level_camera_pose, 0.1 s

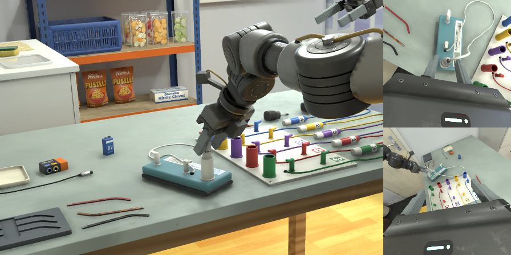R 349 161 1421, -86 46 -24, -26 3 97, 110. L 20 383 1120, -40 81 43, 73 0 68, 40. Camera 490, -1 29 96, 100 4 0
R587540605414546476474503597110 L505596530460581543573500568040

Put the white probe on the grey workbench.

L505596530460581543573500568017
